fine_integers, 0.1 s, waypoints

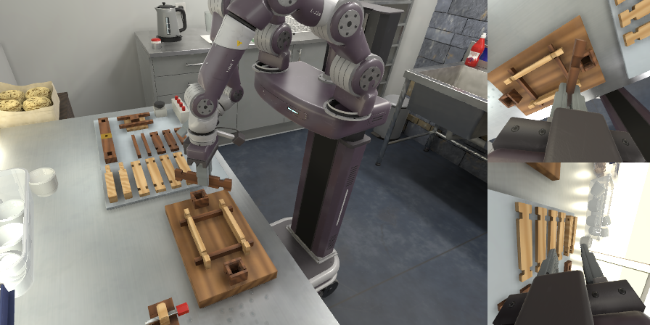R 422 -132 145, 85 14 -50, 46 22 86, 42. L 466 121 162, 0 -1 -100, -70 -72 1, 11. Base. Camera 714 712 673, -43 -69 -58, -86 50 4
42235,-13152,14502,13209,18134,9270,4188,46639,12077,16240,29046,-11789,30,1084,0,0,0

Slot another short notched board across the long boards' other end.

40533,-20572,12773,15927,19292,5675,4188,46981,17057,15095,30287,-8457,22,0,26,47,-7
